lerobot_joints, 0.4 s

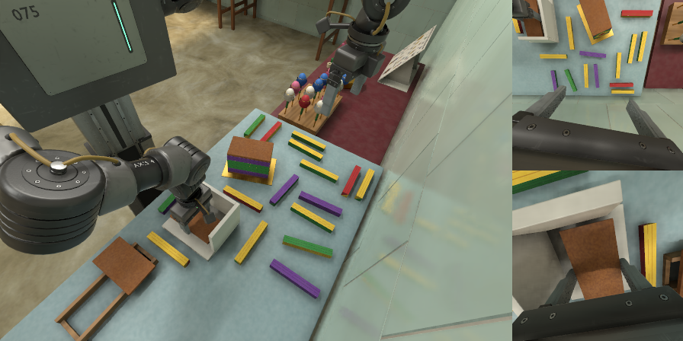R joints 80 -10 -122 95 -61 -12 2, 367 22 60, 0 0 -100, 22 -98 0, 76. L joints 132 42 -129 101 -75 27 143, 514 370 412, 0 0 -100, 0 100 0, 110. Torso joints 918. Base. Camera 708 -108 741, -41 45 -79, 69 72 5
{"right_j1.pos": 80.0, "right_j2.pos": -9.9, "right_j3.pos": -122.2, "right_j4.pos": 95.4, "right_j5.pos": -60.5, "right_j6.pos": -12.4, "right_j7.pos": 2.1, "right_grip.pos": 70, "left_j1.pos": 131.7, "left_j2.pos": 41.8, "left_j3.pos": -129.2, "left_j4.pos": 101.4, "left_j5.pos": -75.4, "left_j6.pos": 27.5, "left_j7.pos": 142.7, "left_grip.pos": 100, "t1.pos": 917.6, "forward.pos": 0.0, "left.pos": 0.0, "turn_left.pos": 0.0}

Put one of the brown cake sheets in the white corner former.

{"right_j1.pos": 78.7, "right_j2.pos": -10.3, "right_j3.pos": -122.9, "right_j4.pos": 93.5, "right_j5.pos": -59.8, "right_j6.pos": -12.8, "right_j7.pos": 1.0, "right_grip.pos": 68, "left_j1.pos": 131.8, "left_j2.pos": 41.7, "left_j3.pos": -129.2, "left_j4.pos": 101.4, "left_j5.pos": -75.4, "left_j6.pos": 27.5, "left_j7.pos": 142.7, "left_grip.pos": 100, "t1.pos": 917.6, "forward.pos": 0.0, "left.pos": 0.0, "turn_left.pos": 0.0}
